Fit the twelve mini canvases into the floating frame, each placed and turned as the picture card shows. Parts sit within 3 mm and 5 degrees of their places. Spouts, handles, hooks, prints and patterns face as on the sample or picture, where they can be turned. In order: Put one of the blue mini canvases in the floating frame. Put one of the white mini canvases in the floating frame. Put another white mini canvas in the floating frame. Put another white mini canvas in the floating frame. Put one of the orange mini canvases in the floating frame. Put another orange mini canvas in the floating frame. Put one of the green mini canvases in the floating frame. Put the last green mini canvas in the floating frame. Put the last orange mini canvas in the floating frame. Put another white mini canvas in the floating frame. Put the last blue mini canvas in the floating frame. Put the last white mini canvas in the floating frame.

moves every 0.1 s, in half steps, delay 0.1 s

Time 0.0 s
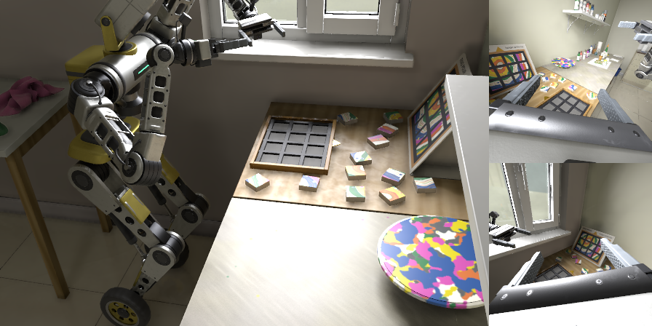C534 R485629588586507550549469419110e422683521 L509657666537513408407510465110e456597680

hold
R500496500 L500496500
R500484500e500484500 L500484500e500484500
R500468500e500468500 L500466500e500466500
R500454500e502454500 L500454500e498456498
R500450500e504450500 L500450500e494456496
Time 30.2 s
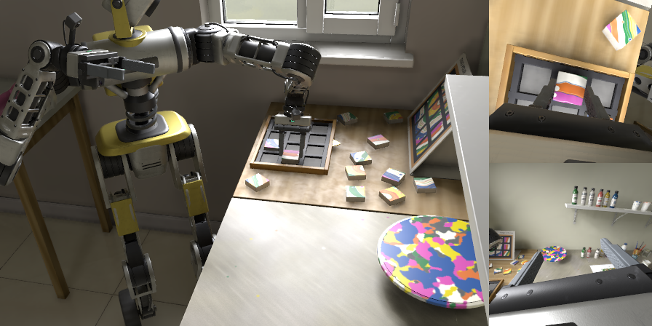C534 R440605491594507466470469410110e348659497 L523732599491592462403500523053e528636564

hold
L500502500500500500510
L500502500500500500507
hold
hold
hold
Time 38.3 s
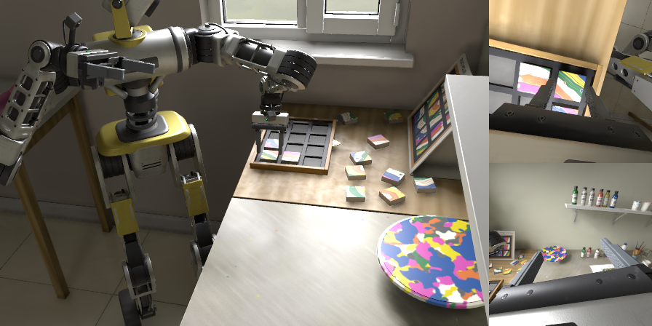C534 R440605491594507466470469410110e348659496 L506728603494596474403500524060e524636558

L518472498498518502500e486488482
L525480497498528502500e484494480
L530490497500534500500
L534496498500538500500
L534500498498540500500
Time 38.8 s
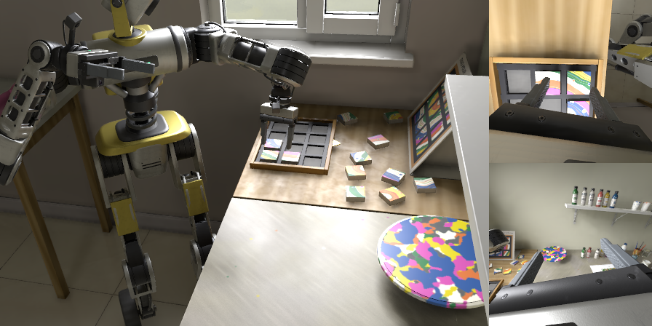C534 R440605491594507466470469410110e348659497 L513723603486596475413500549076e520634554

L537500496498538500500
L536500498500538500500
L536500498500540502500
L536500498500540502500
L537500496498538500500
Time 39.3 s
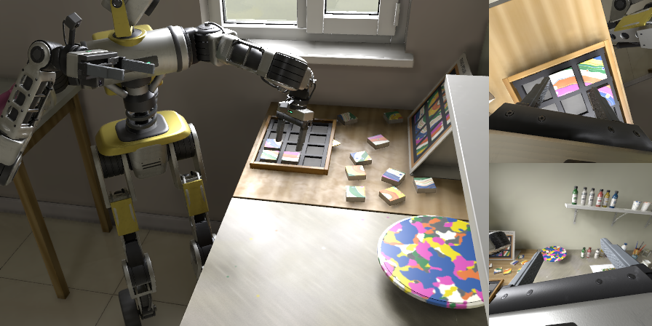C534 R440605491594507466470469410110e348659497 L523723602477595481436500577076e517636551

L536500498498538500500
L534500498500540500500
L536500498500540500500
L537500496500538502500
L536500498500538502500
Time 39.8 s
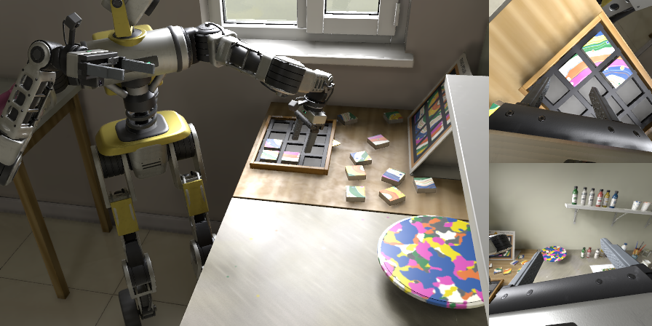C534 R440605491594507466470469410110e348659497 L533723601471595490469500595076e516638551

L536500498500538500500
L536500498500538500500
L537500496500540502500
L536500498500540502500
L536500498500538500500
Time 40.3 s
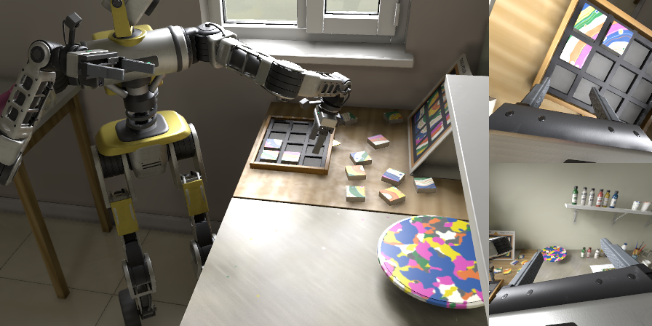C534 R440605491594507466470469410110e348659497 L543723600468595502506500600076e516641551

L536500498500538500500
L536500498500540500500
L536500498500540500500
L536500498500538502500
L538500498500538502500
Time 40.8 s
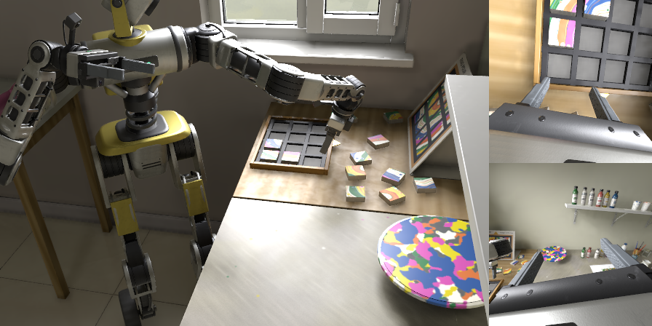C534 R440605491594507466470469410110e348659497 L553723600470594513541500591076e517644551

L538500498502538500500
L536500498502540500500
L537500496500540500500
L537500496500538500500
L536500498500538500500
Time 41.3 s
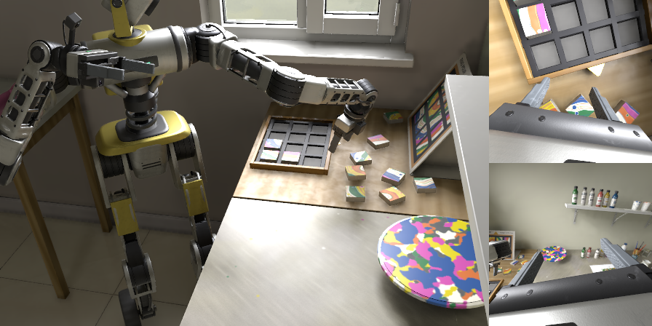C534 R440605491594507466470469410110e348659497 L563723599476594524571500570076e517646552

L538500498502540500500
L538500498502540500500
L536502498500538500500
L536504498500538500500
L534512498502536500500
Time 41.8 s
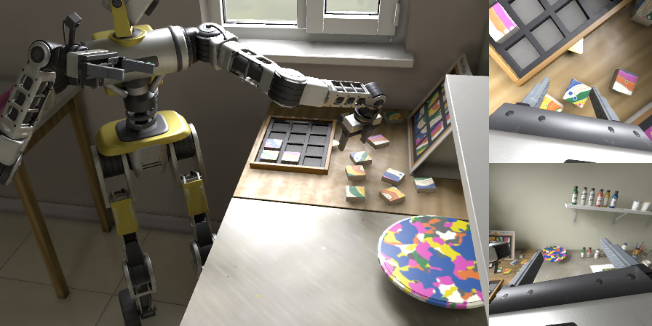C534 R440605491594507466470469410110e348659497 L573723599486594532592500539076e518648554

L530520497502532500500
L522526498500522500500
L514524500500514500500
L506516499
L502506498500502498500
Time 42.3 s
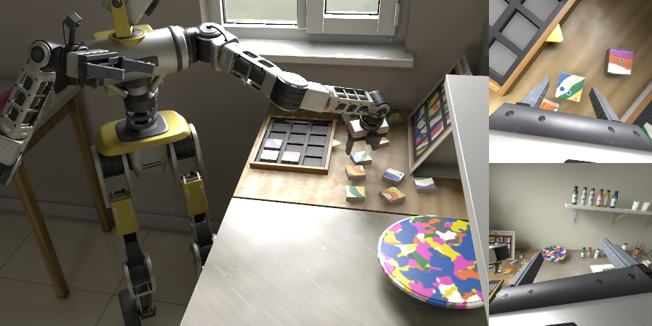C534 R440605491594507466470469410110e348659497 L578728598492593535598501521076e519652556

hold
hold
L500512500
L500524500
L500524502
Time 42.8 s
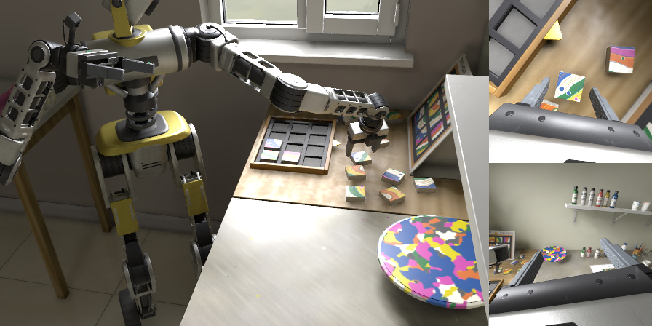C534 R440605491594507466470469410110e348659497 L578731598493593535598500521076e519654557

L500518500
L500512500
hold
L500502500
L500502500500502500474
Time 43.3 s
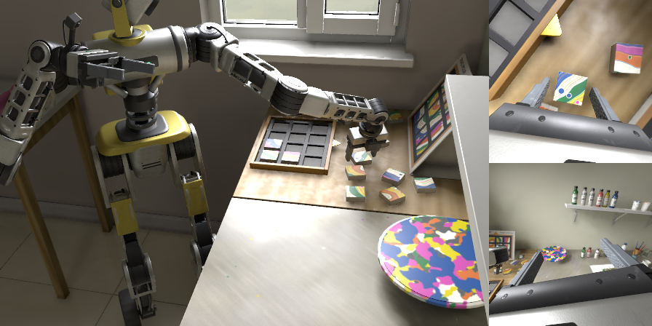C534 R440605491594507466470469410110e348659497 L578734598493593535598500521076e519655558

hold
hold
hold
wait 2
L500482500
L500464500
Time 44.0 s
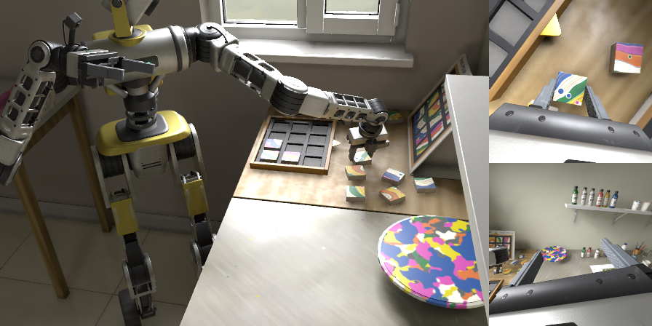C534 R440605491594507466470469410110e348659497 L578733598493593535598500521053e519655557

L498456504500504500500
L495458508500508502500
L492468515500518502500
L489478523500526500500
L487488529500532500500
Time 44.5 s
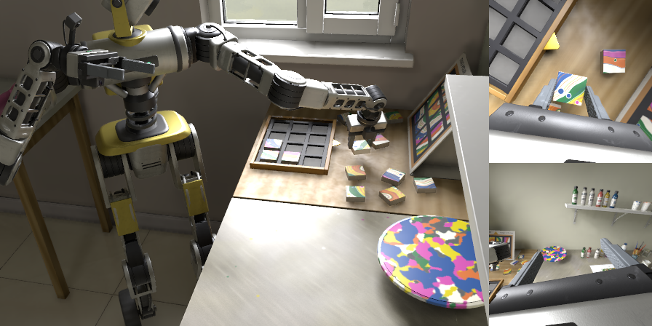C534 R440605491594507466470469410110e348659497 L577723601497594535600500508053e517648553

L485494530500536500500
L484498532500538500500
L482500532500538500500
L483500530502538500500
L485500530502538500500
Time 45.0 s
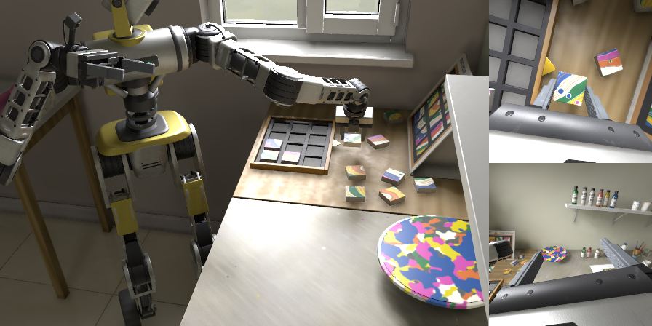C534 R440605491594507466470469410110e348659497 L572723610510593534596500474053e515644550

L484500532500538500500
L484500532500538500500
L482500532500538500500
L482500532500538500500
L482500532500538502500
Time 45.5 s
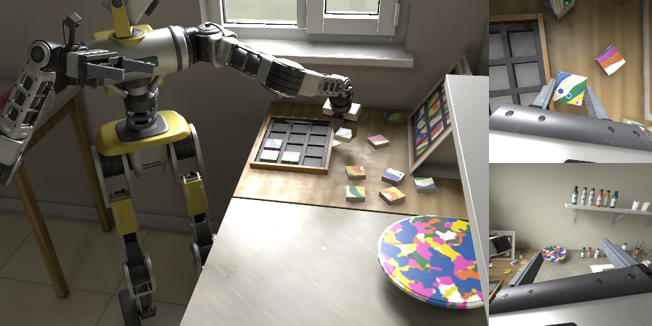C534 R440605491594507466470469410110e348659497 L568723619521593529582499442053e517639551

L483500530500538502500
L484500532500538500500
L485500530500538500500
L483500530502538500500
L482500532502538500500
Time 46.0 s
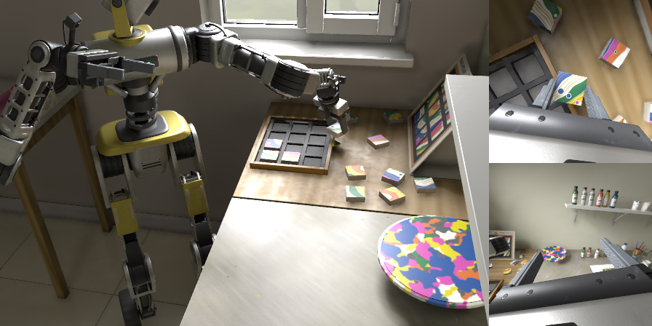C534 R440605491594507466470469410110e348659497 L563723627529593520557500418053e520644555

L482500532500540500500e519524526
L482500532500538500500
L483500530500538500500
L483500530500538500500
L482500532500538500500
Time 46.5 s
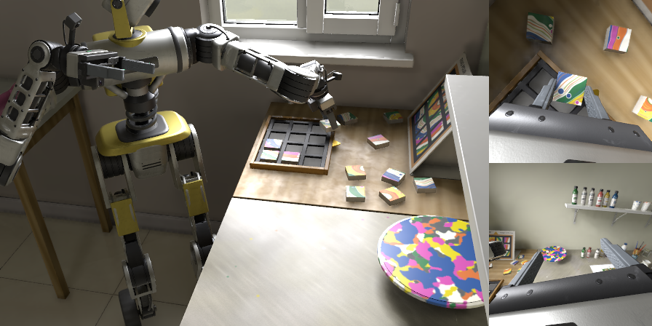C534 R440605491594507466470469410110e348659496 L559723636535593508524500403053e525651563

L483500530500538502500
L483502530500538502500
L483504530500536500500
L485506528500534500500
L487510525500530500500
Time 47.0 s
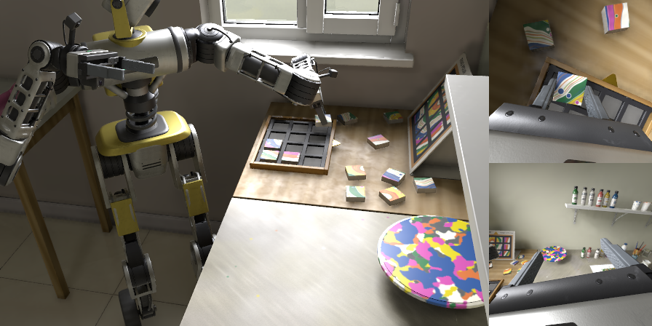C534 R440604491594507466470469410110e348659496 L554723644535594496490500401053e530659575

L490514519500522500500
L493516511500514500500
L495510506500508500500
hold
hold
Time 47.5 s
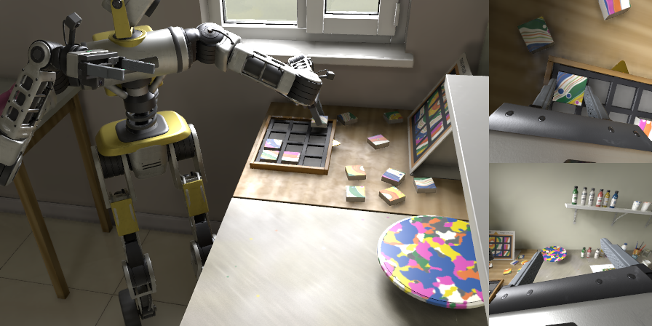C534 R440605491594507466470469410110e348659496 L552726647535593492477500403053e531661580

hold
L500514500
L500526500
L502526500
L500520500
L500514500
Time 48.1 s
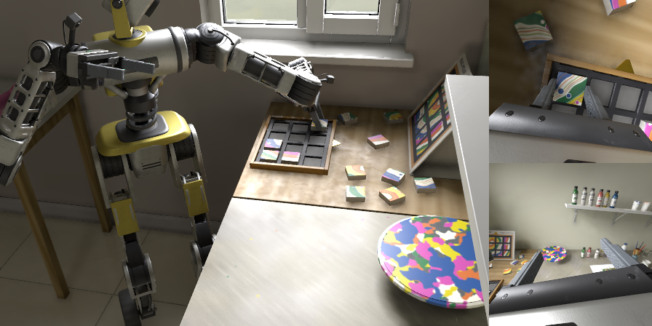C534 R440605491594507466470469410110e348659496 L553731647535593492477500403053e530663581

L500510500
L500506500
L500502500500500500510
L500502500500500500507
hold
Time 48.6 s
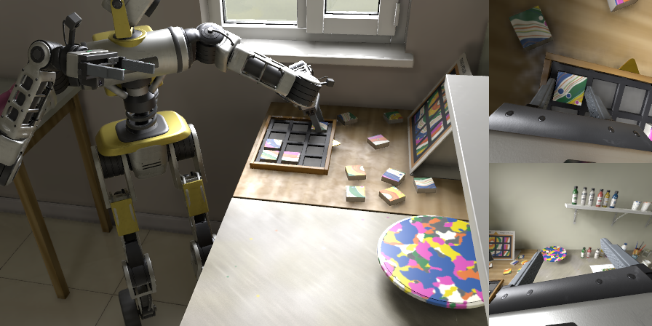C534 R440605491594507466470469410110e348659496 L553733647535593492477500403063e530663581

hold
hold
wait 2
L500484500
L500468498
L509462495500496500500
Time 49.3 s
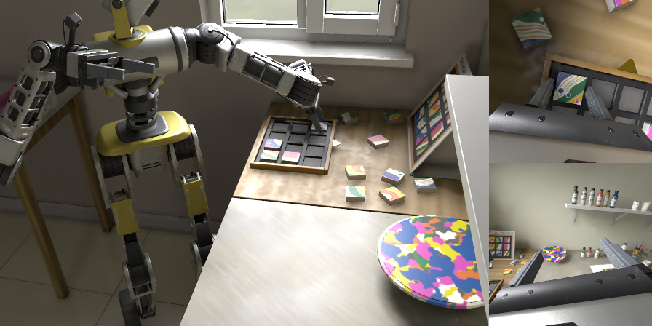C534 R440605491594507466470469410110e348659496 L553729647535593492477500403060e531662581

L519464490500492500516
L539472478500486500500
L558482468500478500500
L573490460500472500500
L581496457500470498500
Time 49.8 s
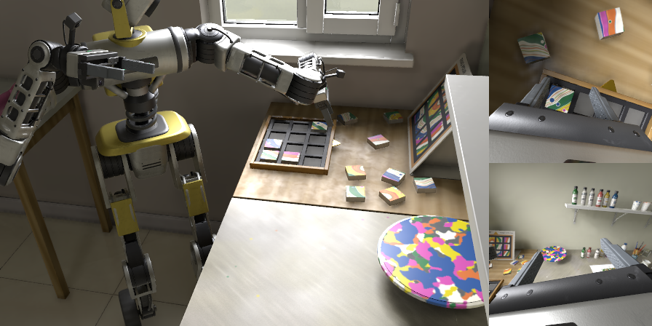C534 R440605491594507466470469410110e348659496 L565723640535594498494500400076e529656573

L584498455500470498500
L581500457500470498500
L581502457500468498500
L580504455500468498500
L575512458500472498500
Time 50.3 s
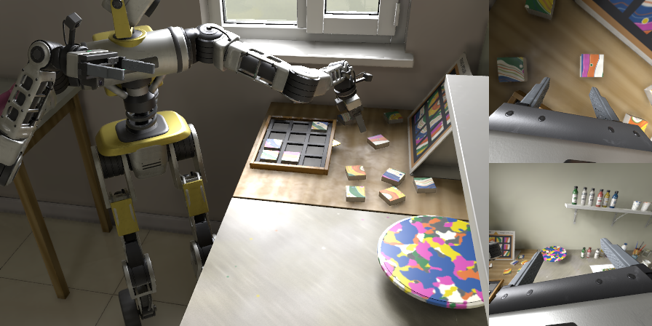C534 R440605491594507466470469410110e348659496 L587723628535593508522500402076e527652567

L566520465500476498500
L547524475500480498500
L530524483498486498500
L513516491
L504506498500498500500
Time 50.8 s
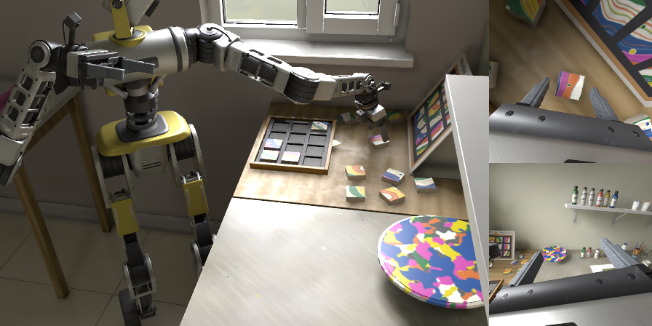C534 R440605491594507466470469410110e348659496 L598729622535593513537500407076e528654569

hold
hold
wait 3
L500500502
hold
hold
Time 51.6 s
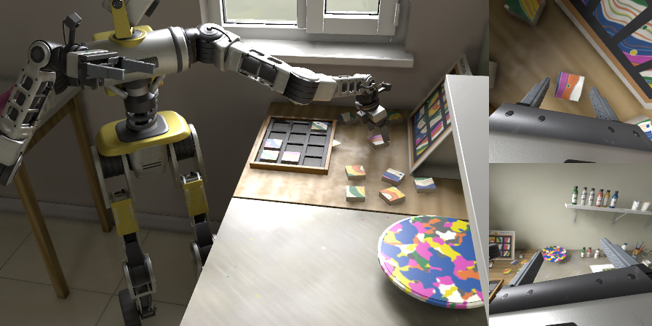C534 R440605491594507466470469410110e348659496 L598729622535593514537500407076e528655569

hold
L500512500
L500524500
L500524500
L500518500
L500512500
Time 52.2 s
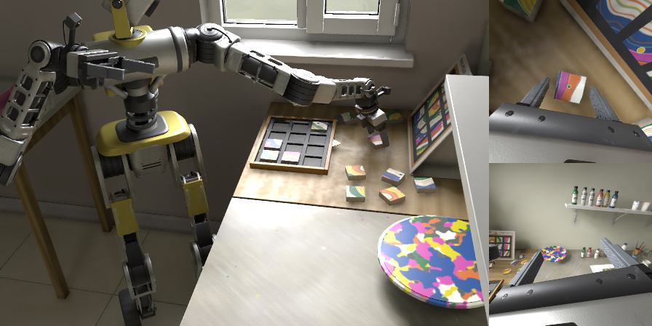C534 R440605491594507466470469410110e348659496 L598733622535593514537500407076e528657571

L500506500
hold
L500500500500500500474
hold
hold
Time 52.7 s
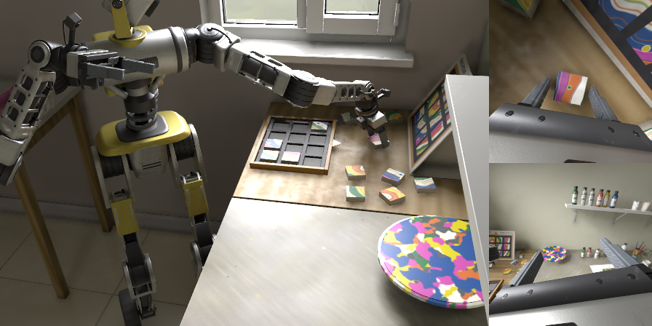C534 R440605491594507466470469410110e348659496 L598734622535593514537500407053e528657571

hold
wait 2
L500482500
L498464500
L489456495500504500500
L475460489500508500500
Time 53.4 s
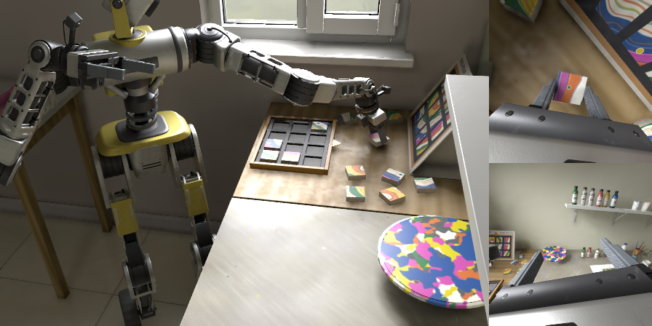C534 R440605491594507466470469410110e348659496 L598729622535593514537500407053e528654568

L450468476500514500500
L427478466500522500500
L410488458500528500500
L400496455500530500500
L396500454500530502500
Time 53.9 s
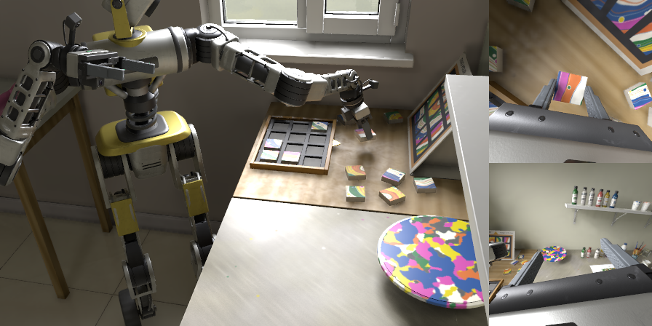C534 R440605491594507466470469410110e348659496 L580723614537593507518500402053e517650553

L396500454500532502500
L396502454500532502500
L396506454500530500500e434504456
L404510457500528500500
L416512460500526502500
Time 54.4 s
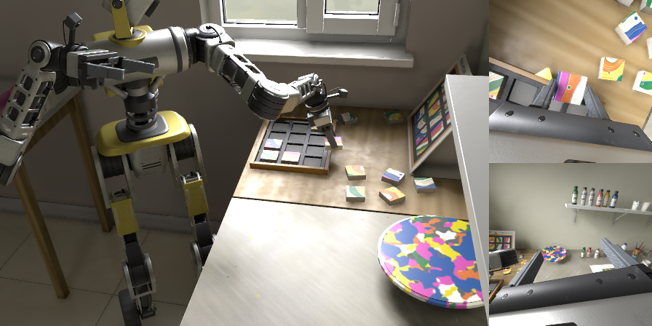C534 R440604491594507466470469410110e348659496 L552723601538593496490500401053e500651540

L439516473500518502500
L462516484500512502500
L481512492
hold
hold
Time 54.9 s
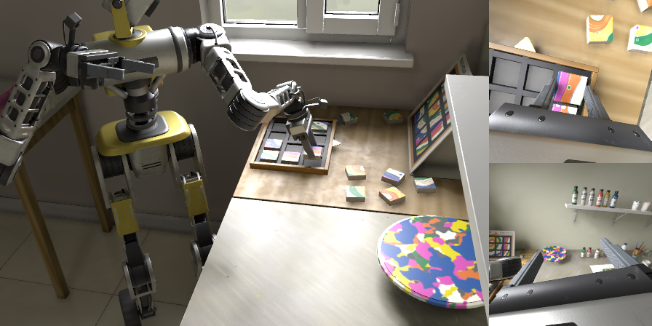C534 R440605491594507466470469410110e348659496 L540726596536593492477500403053e492654538

hold
hold
L500512500
L500526500
L500528500
L500520500
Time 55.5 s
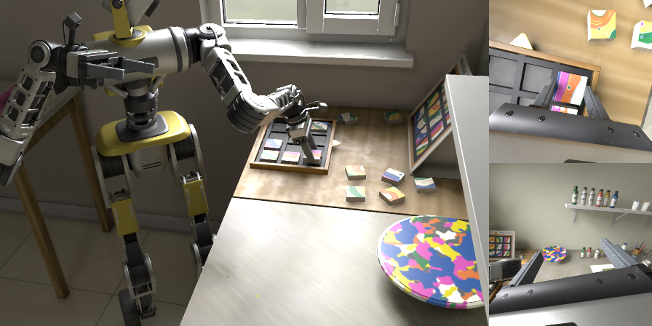C534 R440605491594507466470469410110e348659497 L540730596536593492478500403053e491657538

L500514500e502504502
L500510500e504502502
L500506500e502500500
L500502500500500498507
hold
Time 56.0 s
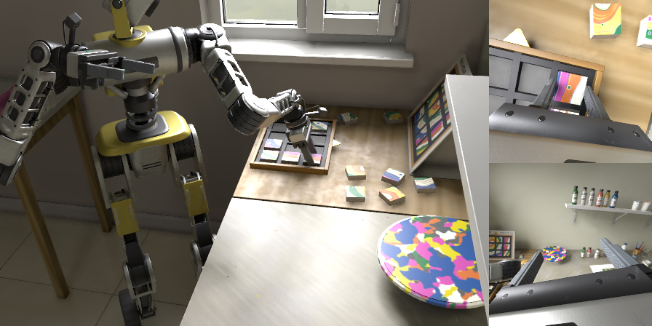C534 R440605491594507466470469410110e348659497 L541733596537593492477500403060e492658539

L500500500500500500500
hold
L500500500
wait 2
L500484500
L500468500
L509462493500498500500
